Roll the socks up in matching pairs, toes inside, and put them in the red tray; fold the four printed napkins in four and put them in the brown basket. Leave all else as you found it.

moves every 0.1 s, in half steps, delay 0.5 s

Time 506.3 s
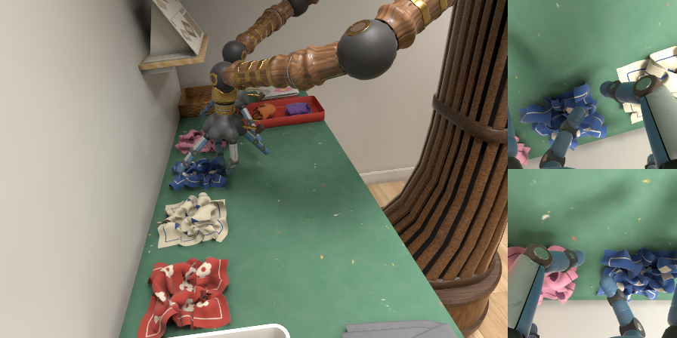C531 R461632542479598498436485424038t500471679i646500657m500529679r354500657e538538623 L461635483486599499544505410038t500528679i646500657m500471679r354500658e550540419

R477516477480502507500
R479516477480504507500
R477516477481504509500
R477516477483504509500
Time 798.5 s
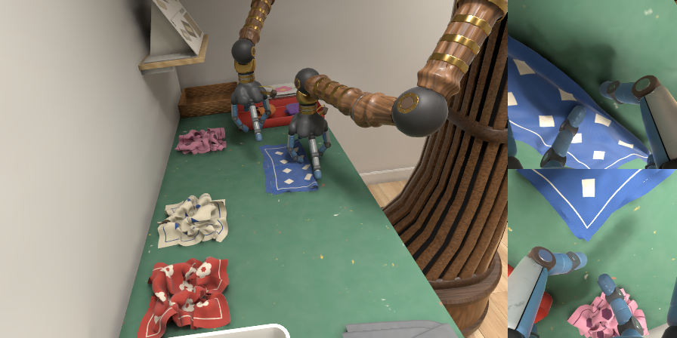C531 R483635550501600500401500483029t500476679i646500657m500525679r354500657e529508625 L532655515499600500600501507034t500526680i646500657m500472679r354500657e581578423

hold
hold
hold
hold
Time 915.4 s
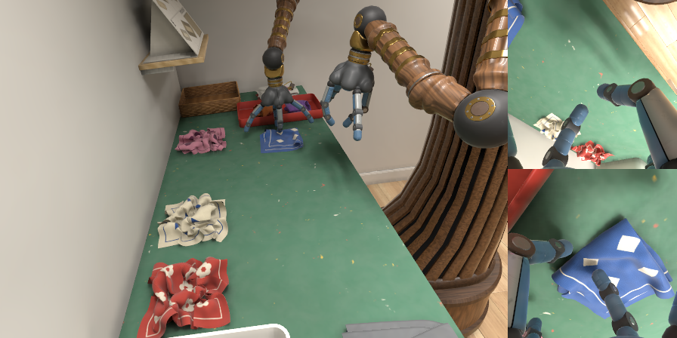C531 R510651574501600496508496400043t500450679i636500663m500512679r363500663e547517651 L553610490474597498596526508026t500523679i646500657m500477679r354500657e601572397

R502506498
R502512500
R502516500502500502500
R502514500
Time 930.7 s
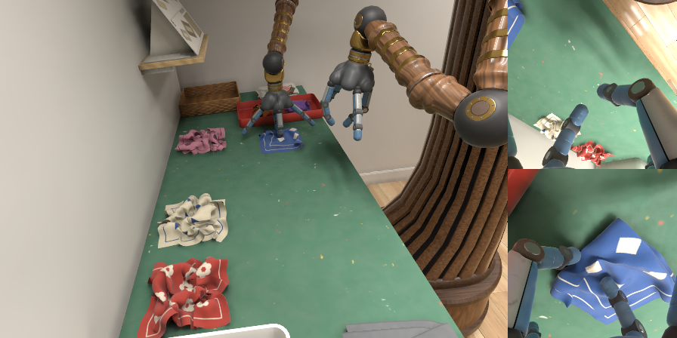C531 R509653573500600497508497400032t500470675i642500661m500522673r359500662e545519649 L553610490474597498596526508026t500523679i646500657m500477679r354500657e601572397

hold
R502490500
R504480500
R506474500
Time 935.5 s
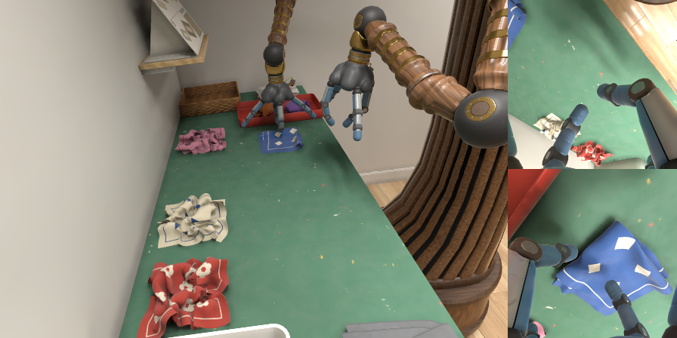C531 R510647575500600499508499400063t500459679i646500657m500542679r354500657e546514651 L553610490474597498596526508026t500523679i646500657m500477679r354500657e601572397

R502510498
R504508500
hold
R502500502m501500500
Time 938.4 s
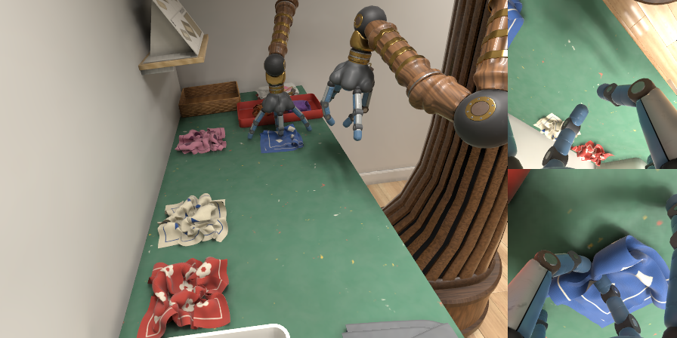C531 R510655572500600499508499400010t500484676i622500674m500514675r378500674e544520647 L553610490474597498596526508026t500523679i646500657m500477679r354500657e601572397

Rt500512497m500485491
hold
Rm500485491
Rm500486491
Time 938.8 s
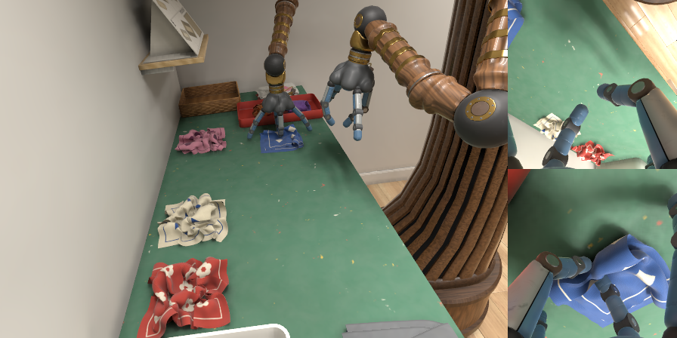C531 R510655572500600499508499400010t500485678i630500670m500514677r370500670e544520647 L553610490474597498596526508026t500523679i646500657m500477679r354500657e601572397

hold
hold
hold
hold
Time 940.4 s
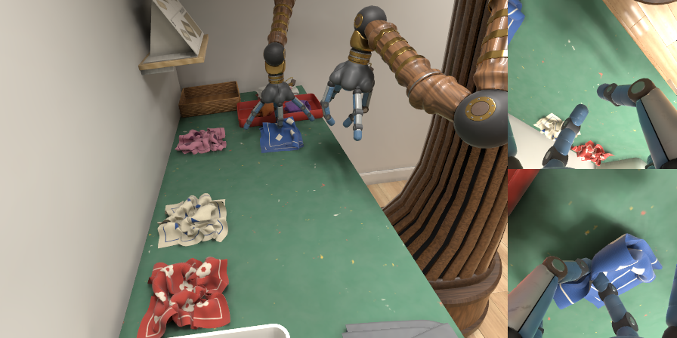C531 R510642569500600499508499400000t500489679i635500666m500509675r365500666e543512649 L553610490474597498596526508026t500523679i646500657m500477679r354500657e601572397

hold
hold
hold
hold
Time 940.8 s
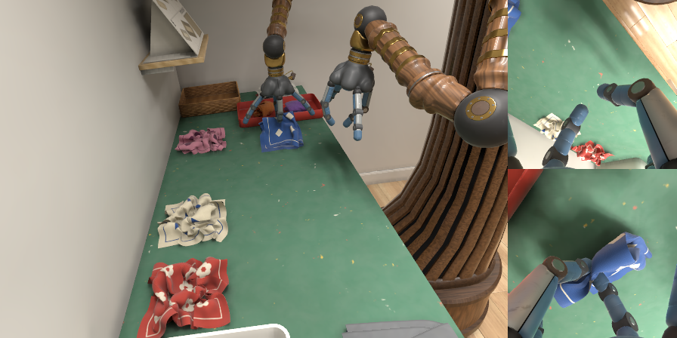C531 R510637568500600499508499400000t500489679i635500666m500509675r365500666e543509649 L553610490474597498596526508026t500523679i646500657m500477679r354500657e601572397

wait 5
R504476494
R503456488
R503448484
R503448484
R501448484e492470495
R501448484e492466495
R503450486e494468496
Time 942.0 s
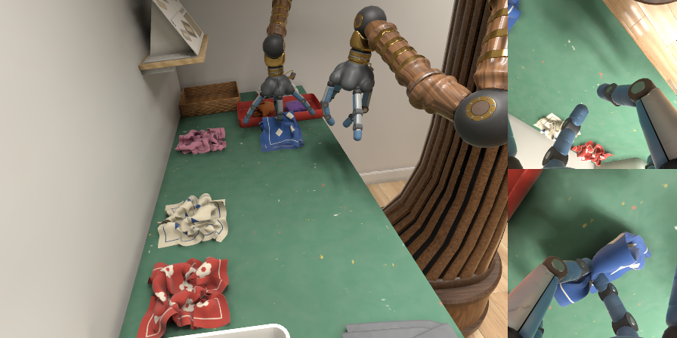C531 R510634567500600499508499400000t500489679i635500666m500509675r365500666e543506649 L553610490474597498596526508026t500523679i646500657m500477679r354500657e601572397

R503450486e494470494
R503448484
R501452486500498498500
R498470496500488498500
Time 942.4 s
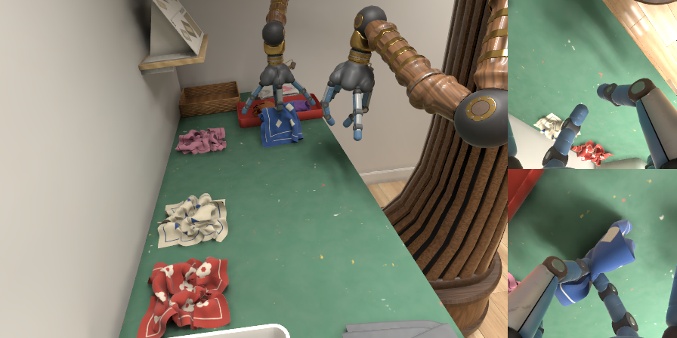C531 R510623564500600499508499400000t500489679i635500666m500509675r365500666e541499649 L553610490474597498596526508026t500523679i646500657m500477679r354500657e601572397

R492486502500476500500
R490494507500472500500
R491496509500472500500e498488496
R491496511500472502500
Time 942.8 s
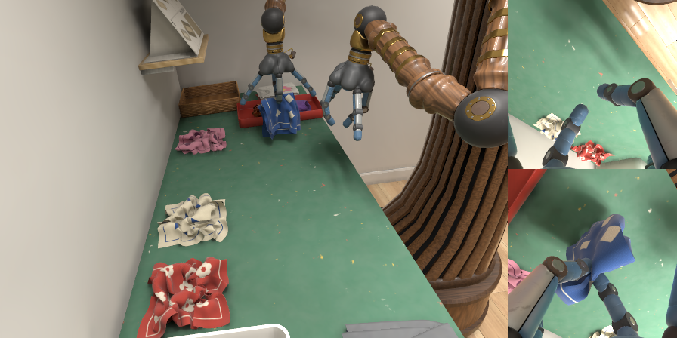C531 R510612560500600499509499400000t500489679i635500666m500509675r365500666e541493649 L553610490474597498596526508026t500523679i646500657m500477679r354500657e601572397

R493494508500470502500
R493496508502472500500
R493496508502472500500
R493496508500472500500
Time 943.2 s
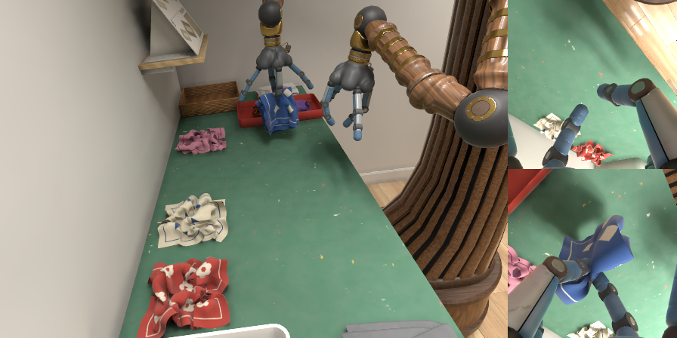C531 R508609561501600499526499403000t500489679i635500666m500509675r365500666e540490648 L553610490474597498596526508026t500523679i646500657m500477679r354500657e601572397

R493494508500472500500
R491494509500472502500e498488496
R491496509500472502500
R493496508500472500500
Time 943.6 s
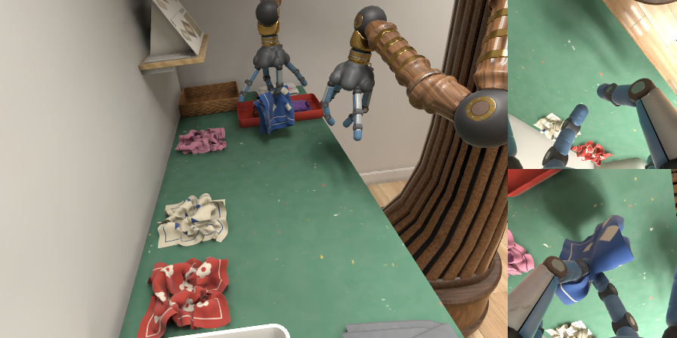C531 R506608563500600500546500411000t500489679i635500666m499509675r365500666e540488648 L553610490474597498596526508026t500523679i646500657m500477679r354500657e601572397

R492496506502474500500
R496496504502484500500
R500498502500494500500
R502498500m501486491
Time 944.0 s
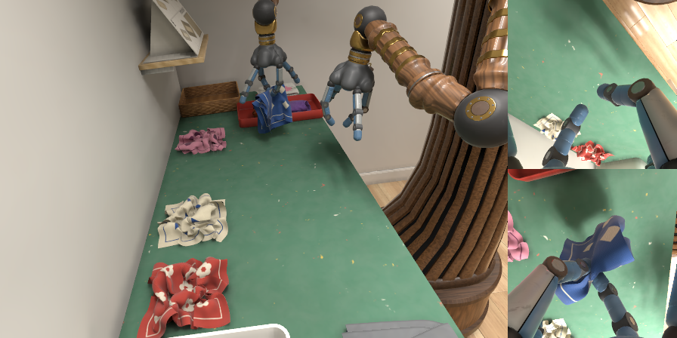C531 R503608565500600500565500424000t500489679i635500666m499509675r365500666e541486649 L553610490474597498596526508026t500523679i646500657m500477679r354500657e601572397

hold
hold
hold
hold
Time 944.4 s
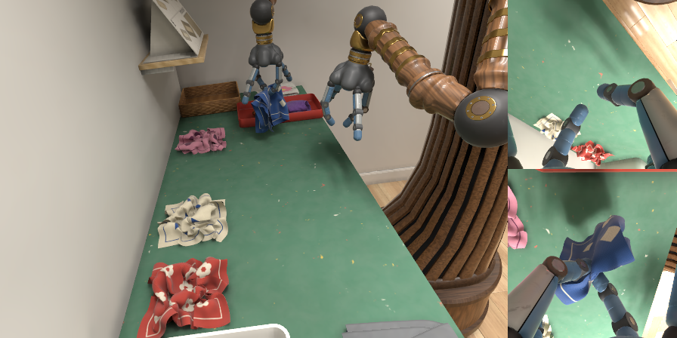C531 R502607567501600500576500435000t500489679i635500666m499509675r365500666e541485649 L553610490474597498596526508026t500523679i646500657m500477679r354500657e601572397

hold
hold
hold
hold
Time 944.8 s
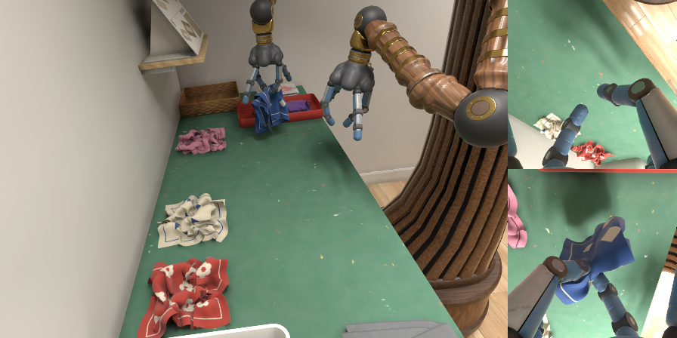C531 R502607567500600500576500435000t500489679i635500666m499508675r365500666e541485649 L553610490474597498596526508026t500523679i646500657m500477679r354500657e601572397

R500494506500514500500
R497488510500528500500
R495486512500534500500e504494506
R495486514500534500500
R495486512500534500500
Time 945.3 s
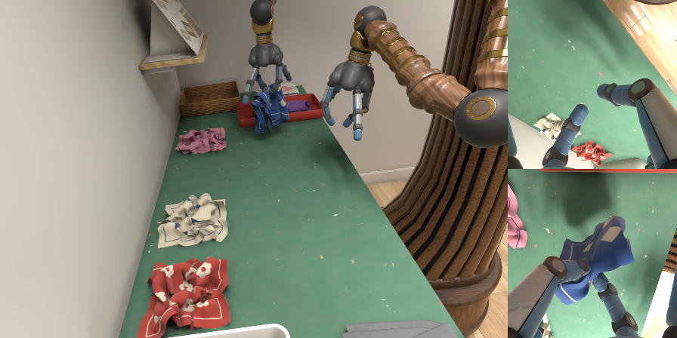C531 R502607567500600500576500435000t500489679i635500666m499508675r365500666e541485649 L553610490474597498596526508026t500523679i646500657m500477679r354500657e601572397

R495488512500534500500
R495488514500532500500
R497488514500532500500e506494508
R497486512500534500500
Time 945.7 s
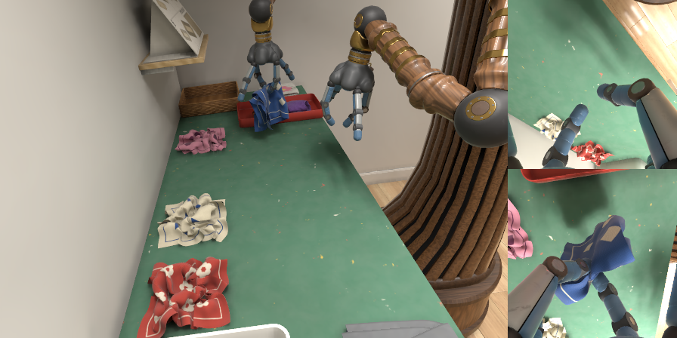C531 R501605569500600500561500421000t500489679i635500666m499508675r365500666e542484651 L553610490474597498596526508026t500523679i646500657m500477679r354500657e601572397

R495486512502534500500
R495486512502534500500
R495488512500532500500
R495488512500532502500e504494506
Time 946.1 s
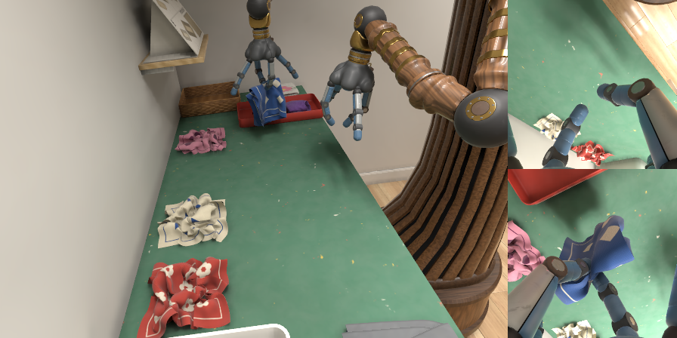C531 R499603572501600500539500408000t500489679i635500666m500508675r365500666e544483653 L553610490474597498596526508026t500523679i646500657m500477679r354500657e601573397

R495488514500534502500e502494502
R495488512500534500500e502496502
R497488510500530500500 L502500500
R498490506500518500500
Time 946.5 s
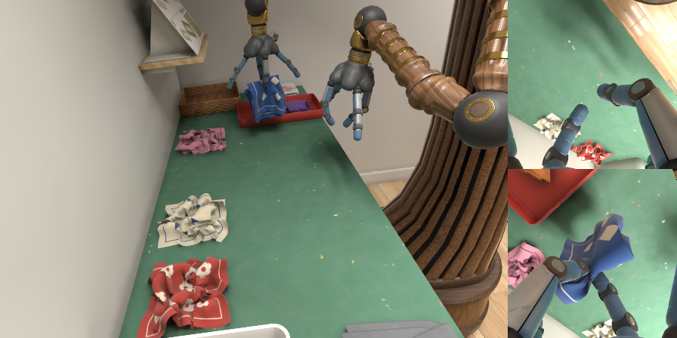C531 R498600575501600500513500401000t500489679i635500666m500508675r365500666e546482655 L553610490474597498596526508026t500523679i646500657m500477679r354500657e601573397

hold
hold
R502498500500500500500
hold
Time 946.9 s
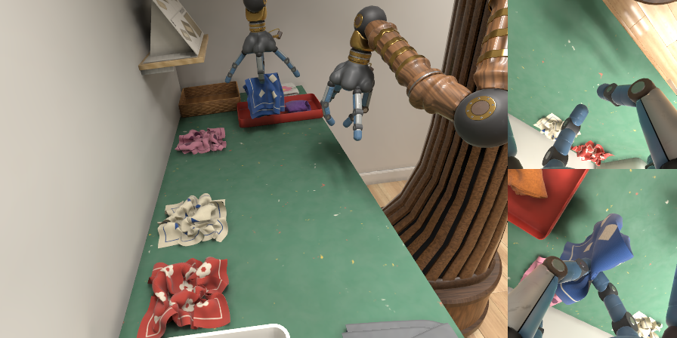C531 R496598578500600500488500401000t500489679i635500666m500508675r365500666e547480657 L553610490474597498596526508026t500523679i646500657m500477679r354500657e601573397

hold
Ri499500500r501500500
Ri484500510r516500510
hold
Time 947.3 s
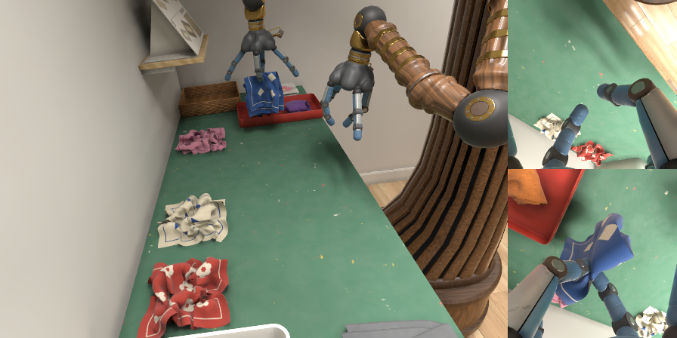C531 R496597579500600500482500402000t500489679i635500666m500508675r365500666e548480657 L553610490474597498596526508026t500523679i646500657m500477679r354500657e601573397

Ri485500508r515500508
hold
Ri495500501r505500501
Ri495500501r505500501
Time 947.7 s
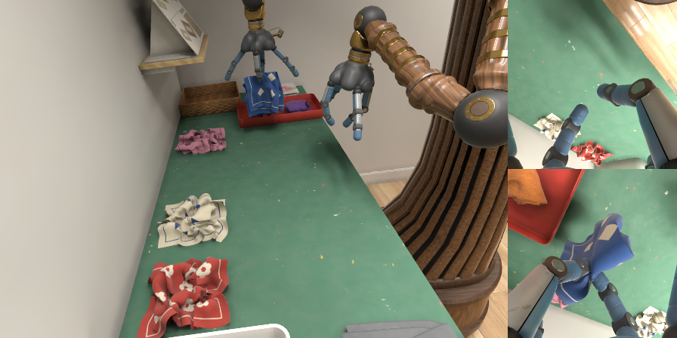C531 R496597579500600500482500402000t500489679i634500666m500508675r366500666e548480657 L553610490474597498596526508026t500523679i646500657m500477679r354500657e601573397

Ri494500502r506500502
Ri493500502r507500502
Ri493500502r507500502
Ri494500501r506500501
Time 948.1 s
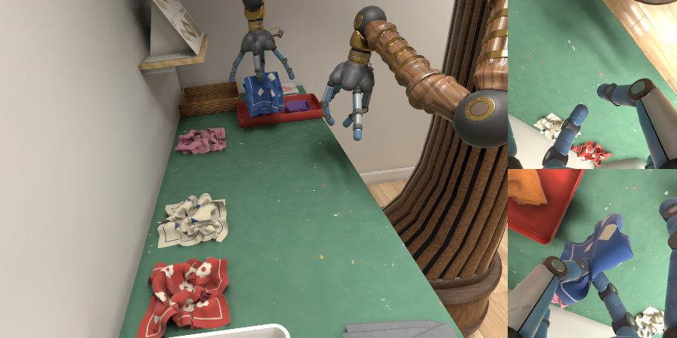C531 R496597579500600500482500402000t500489679i617500676m500508675r383500676e548480657 L553610490474597498596526508026t500523679i646500657m500477679r354500657e601573397

Ri495500501r505500501
Ri495500500r505500500
Ri495500500r505500500
Ri495500500r505500500
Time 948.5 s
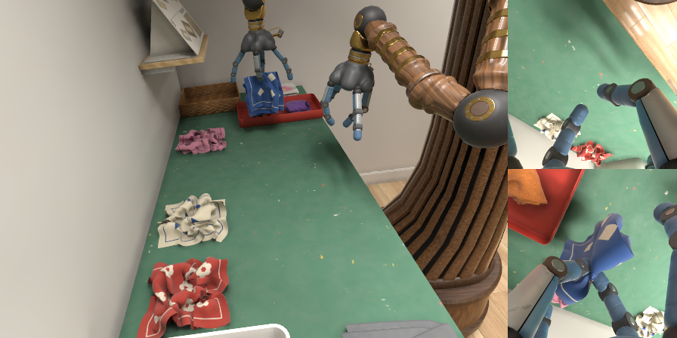C531 R496597579500600500482500402000t500489679i610500678m500508675r390500678e548480657 L553610490474597498596526508026t500523679i646500657m500477679r354500657e601573397

Ri494500500r506500500 L502498498
R504496498i494500500r506500500e498506498 Le494512502
Ri494500500r506500500e500510498 L502498500e490524507
Re502512500 Le487530509
Re502514500 L502496500e485534511
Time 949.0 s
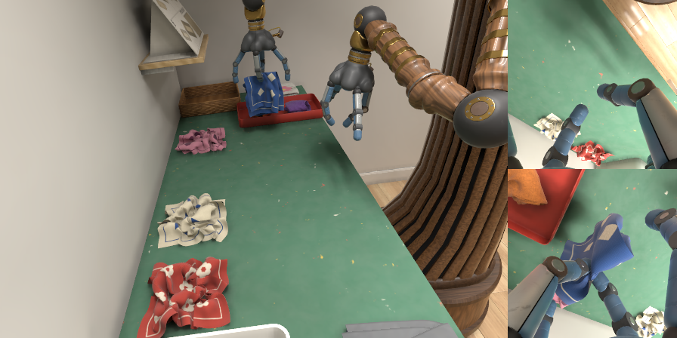C531 R496597579500600500482500402000t500489679i600500679m500508675r400500679e548480657 L553610490474597498596526508026t500523679i646500657m500477679r354500657e601573397

R502498500e504518500 Le483538513
Re504518500 Le479534509
Re502516498 L502500500e466516498
Re502516498 Le457500491
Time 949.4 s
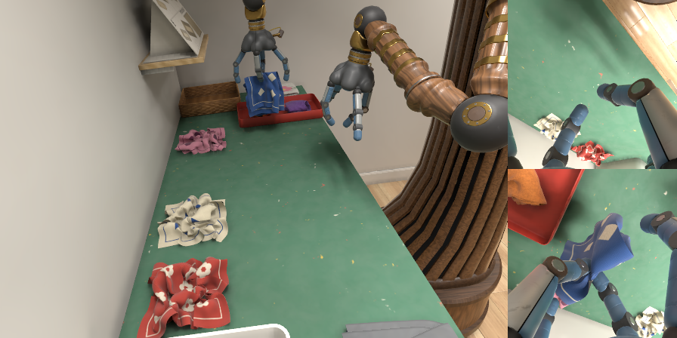C531 R496597579500600500482500402000t500489679i593500679m500508675r407500679e548482657 L553610490474597498596526508026t500523679i646500657m500477679r354500657e600577398

R502500498e500516498 Le461494490
Re500510498 L502500498
R502500500 Le488496495
hold
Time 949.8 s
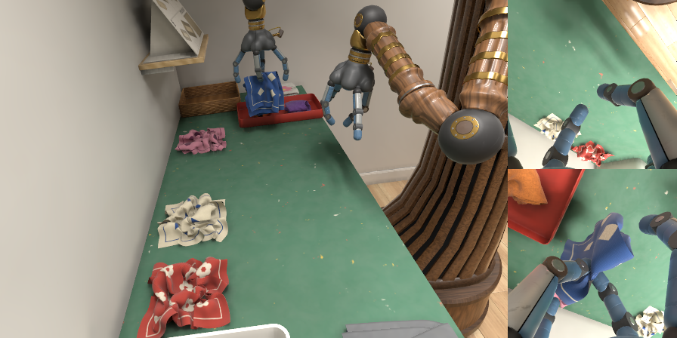C531 R496597579500600500482500402000t500489679i593500679m500508675r407500679e550485658 L553610490474597498596526508026t500523679i646500657m500477679r354500657e595583399

L502500500
hold
hold
hold
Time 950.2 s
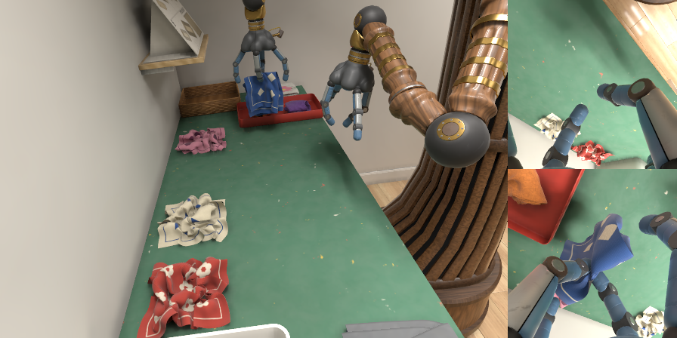C531 R496597579500600500482500402000t500489679i593500679m500508675r407500679e551486658 L553610490474597498596526508026t500523679i646500657m500477679r354500657e589582398

hold
hold
B500495500
B500483500
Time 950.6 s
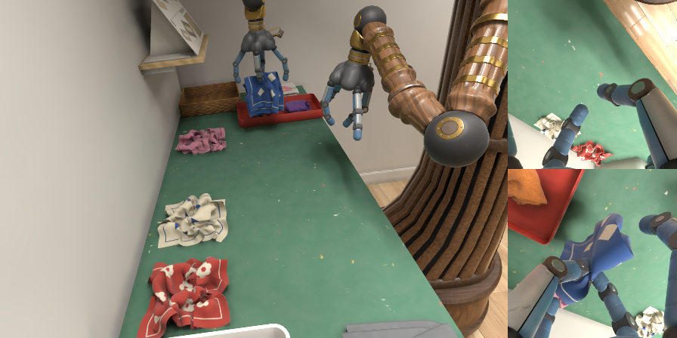C531 R496597579500600500482500402000t500489679i593500679m500508675r407500679e551486658 L553610490474597498596526508026t500523679i646500657m500477679r354500657e589582398

B500469500
B500458500
B500453500
B500456500
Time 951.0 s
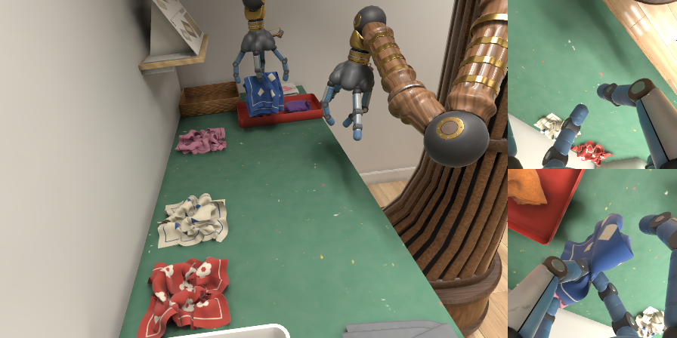C531 R496597579500600500482500402000t500489679i593500679m500508675r407500679e551486659 L553610491474597498596526508026t500523679i646500657m500477679r354500657e589582399

B500465500
B500479500
hold
hold
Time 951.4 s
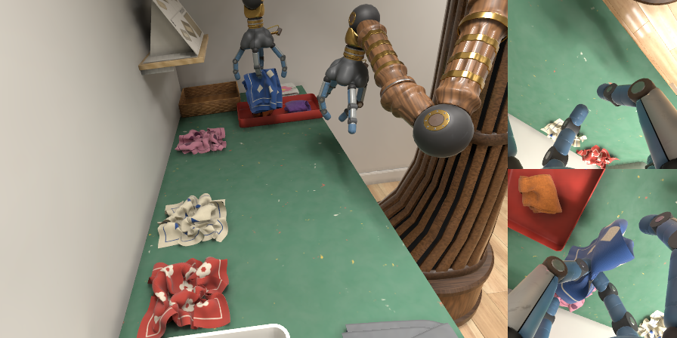C531 R495597596500600500482500402000t500489679i593500679m500508675r407500679e550486675 L552610508474597498596526508026t500523679i646500657m500477679r354500657e587582416

hold
hold
hold
hold
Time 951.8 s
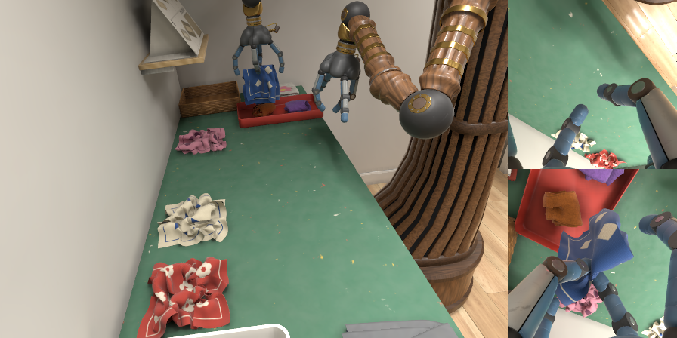C531 R494597607500600499482499402000t500489679i593500679m500508675r407500679e548486685 L551610519474597497596526508026t500523679i646500657m500477679r354500657e587582425

hold
hold
hold
hold
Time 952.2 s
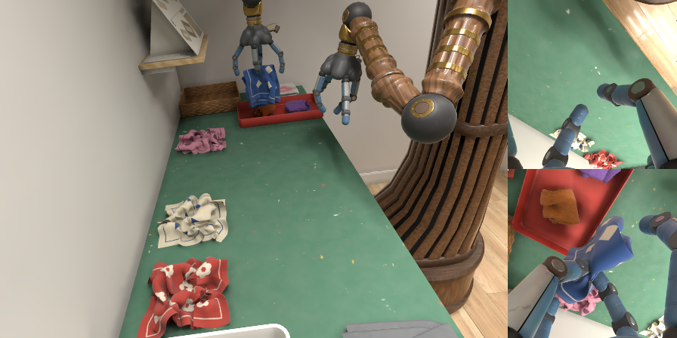C531 R494597605500600500482500402000t500489679i593500679m500508675r407500679e549486685 L551610517474597498596526508026t500523679i646500657m500477679r354500657e587582425

hold
hold
hold
hold
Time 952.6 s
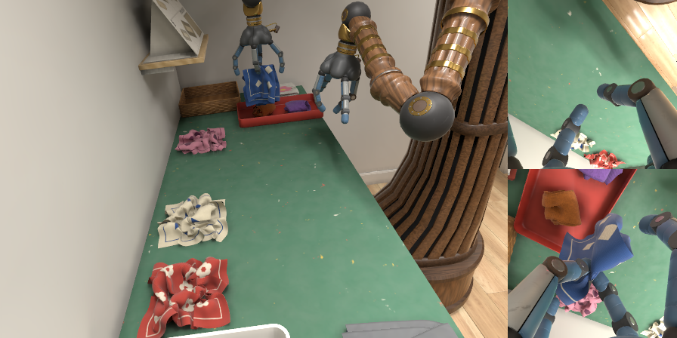C531 R494597606500600500482500402000t500489679i593500679m500508675r407500679e549486685 L551610518474597498596526508026t500523679i646500657m500477679r354500657e587582425

hold
hold
hold
hold
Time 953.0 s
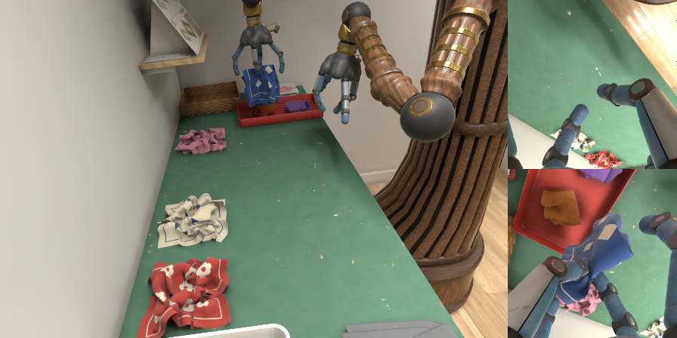C531 R494597606500600500482500402000t500489679i593500679m500508675r407500679e549486685 L551610518474597498596526508026t500523679i646500657m500477679r354500657e587582425

hold
hold
hold
hold
